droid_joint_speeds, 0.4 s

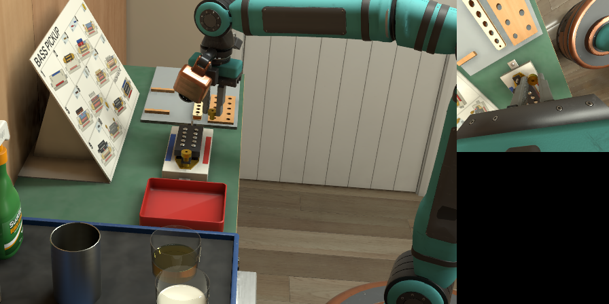R joints 17 -7 106 0 80 -95, 566 -152 83, 0 0 -100, -98 21 0, 21. Camera 448 1371 858, 4 -86 -50, -99 -9 7

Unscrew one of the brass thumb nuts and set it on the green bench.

[0.05, -0.09, 0.17, 0.01, -0.07, 1.61, 0.90]
